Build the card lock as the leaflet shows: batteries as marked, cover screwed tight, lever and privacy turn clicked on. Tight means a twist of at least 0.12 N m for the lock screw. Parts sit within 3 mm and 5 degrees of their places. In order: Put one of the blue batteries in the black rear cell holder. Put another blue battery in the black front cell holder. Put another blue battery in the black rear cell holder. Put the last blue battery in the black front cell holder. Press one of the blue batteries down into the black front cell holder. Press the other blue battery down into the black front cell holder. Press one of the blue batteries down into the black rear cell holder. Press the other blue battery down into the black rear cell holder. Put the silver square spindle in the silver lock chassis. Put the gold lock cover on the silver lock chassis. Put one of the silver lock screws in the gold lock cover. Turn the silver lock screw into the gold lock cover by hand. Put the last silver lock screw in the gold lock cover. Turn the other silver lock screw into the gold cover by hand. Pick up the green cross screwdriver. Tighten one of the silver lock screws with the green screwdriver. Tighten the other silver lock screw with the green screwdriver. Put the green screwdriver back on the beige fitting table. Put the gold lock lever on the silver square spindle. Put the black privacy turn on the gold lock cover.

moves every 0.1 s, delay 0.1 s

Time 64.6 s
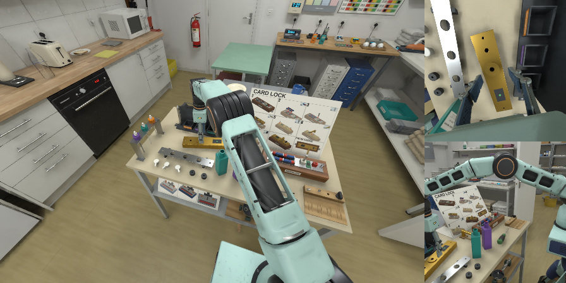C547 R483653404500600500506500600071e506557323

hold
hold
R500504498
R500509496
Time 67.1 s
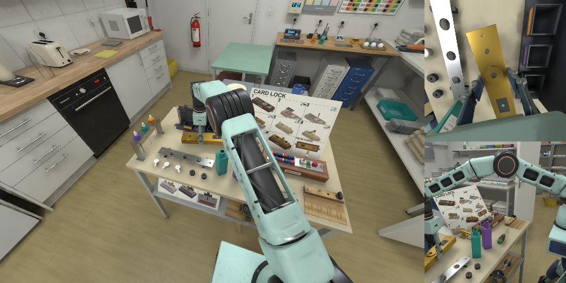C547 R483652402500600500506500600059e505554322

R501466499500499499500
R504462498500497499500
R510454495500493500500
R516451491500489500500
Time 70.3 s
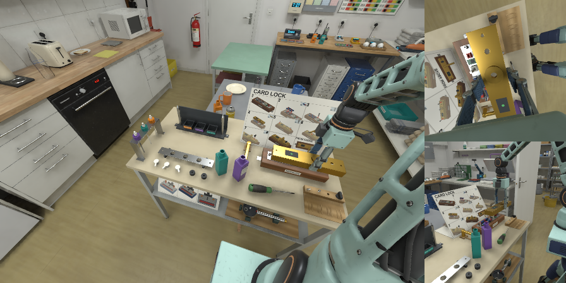C547 R597629342500600500467500405059e562510277

R499505500
hold
hold
hold
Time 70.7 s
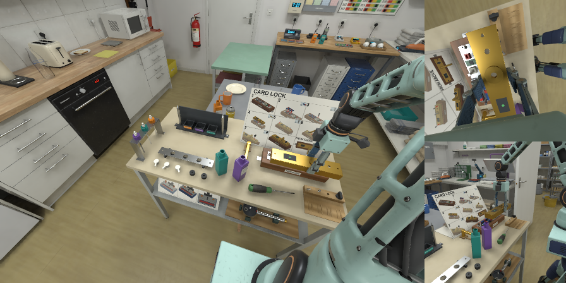C547 R597632342500600500467500405059e563511279

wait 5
R502500507
R505501516
R509503527
R511504535500499500500
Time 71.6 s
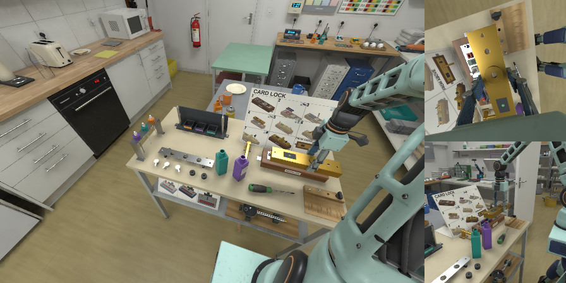C547 R598632344500600500467500405059e565513281

R511506535
R508508529
R505513516
R502517507
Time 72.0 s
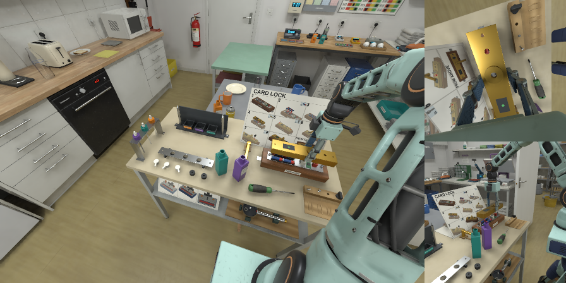C547 R602635358500600499468499405059e570521291

R501519502
R500519500
R500518499
R500517500
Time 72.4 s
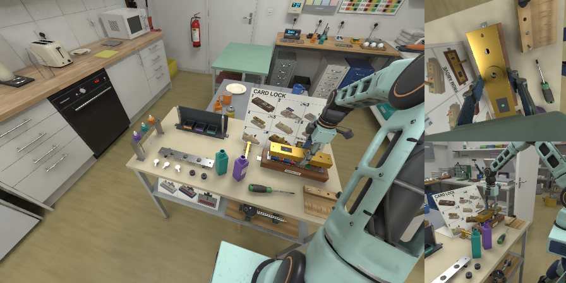C547 R603644361500600500468500405059e572525295

R500516500
R500515500
R500512499
R500508499
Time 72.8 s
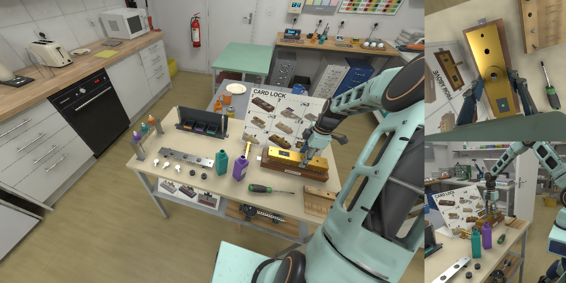C547 R603650361500600500468500405059e574528298

R500503500
hold
hold
R500503500500500500514
R500503500500500500512
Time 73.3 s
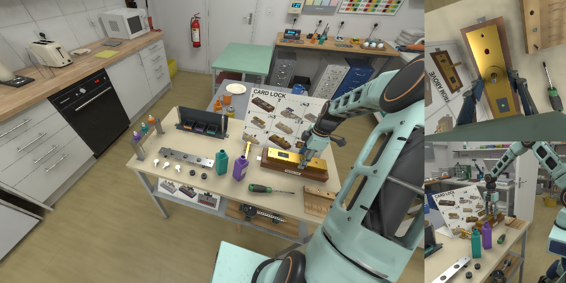C547 R603653361500600500468501405059e575529299

hold
hold
R500496499
R500491500
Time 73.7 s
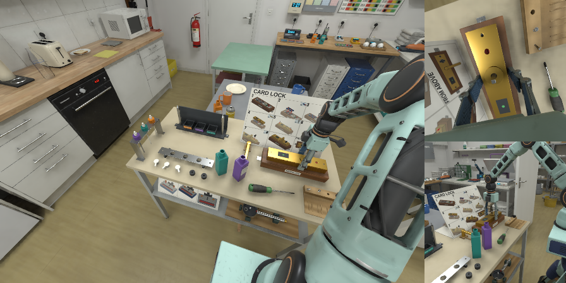C547 R603654361500600500468501405071e575529299

R500483500
R500474500
R501470495499501500500
R504471488
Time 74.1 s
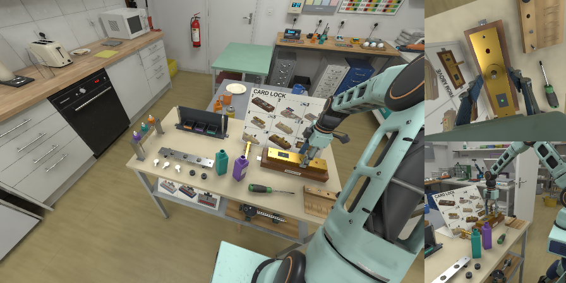C547 R603646361500600501468501405071e573526296

R508479474500503500500
R513489458500505501500
R516497449500506501500
R516503447500506500500
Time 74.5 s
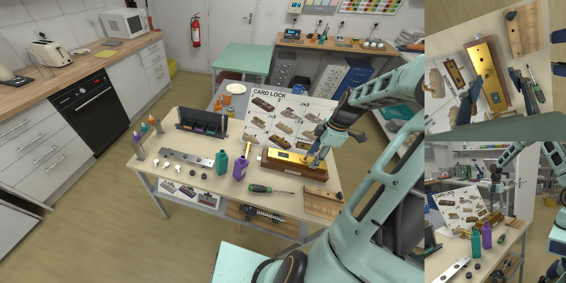C547 R607637350500600500464501407071e571518286

R514515453499506500500
R510530465499504500500
R507536479499502500500
R503529489499502500500
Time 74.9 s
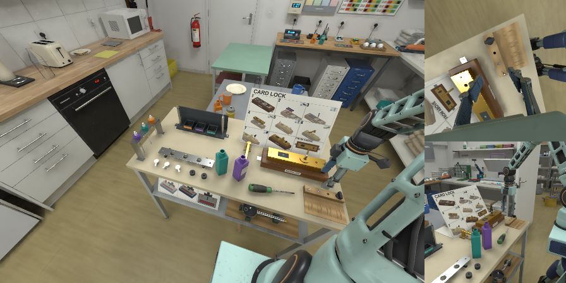C547 R612642331500600501457501410071e573515279

R502517495
R500507498
hold
R500500500
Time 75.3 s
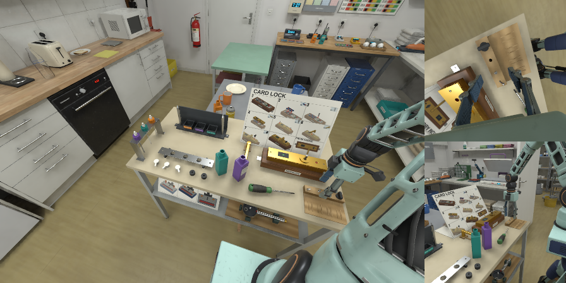C547 R613653327500600500455500411071e576518280

hold
R500500501500500500460
R500500501500500500460
R500500500500500500460
R500500500500500500460
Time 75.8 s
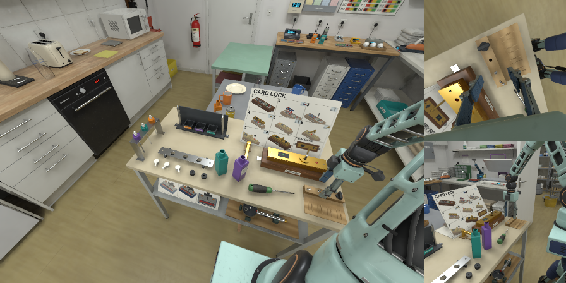C547 R613653327500600500455500411064e576518281

R500500500500500500468
hold
hold
hold
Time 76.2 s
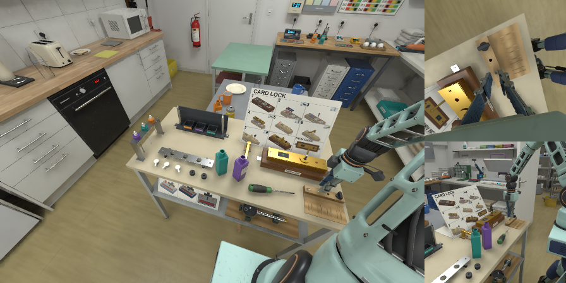C547 R613653327500600500455500411020e576518281

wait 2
R500503499
R499506499
R499510500
R499511500
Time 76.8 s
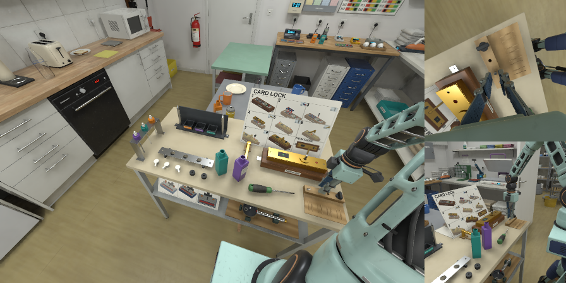C547 R613654327500600500455500411020e577518281

R500509500
R500506500
hold
hold
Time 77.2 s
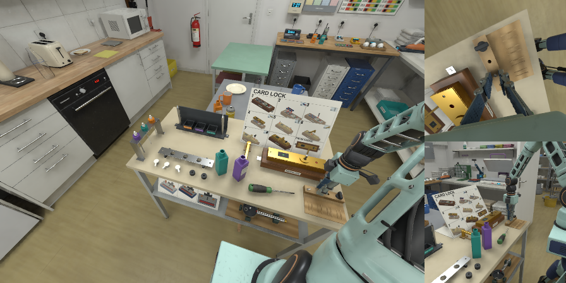C547 R613658326500600500455500411020e578520283

hold
R500500500501500501480
hold
R500500500500500500500
hold
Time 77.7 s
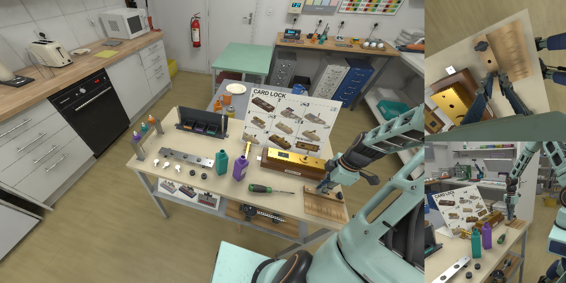C547 R613658326499600501455500411010e579520282

R500500500
hold
R500497500
R500492500
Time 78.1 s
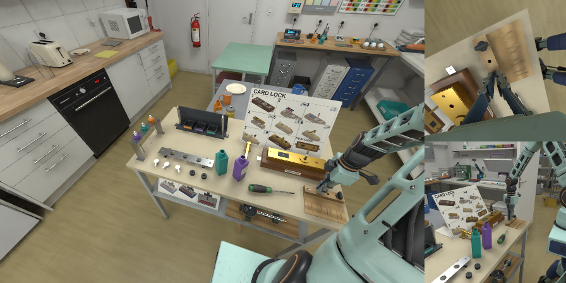C547 R613658327500600500455500411008e579520283

R501481502500496500500
R504467507500491500500
R507462514500483500500
R509467521500473500500
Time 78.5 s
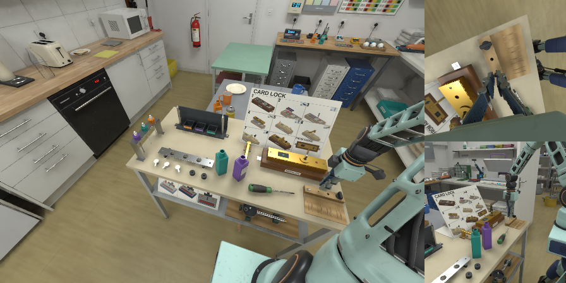C547 R614649328500600501461501408008e576517279

R512478528500463500500
R514490534500455500500
R515499536500453500500
R515503536501454500500
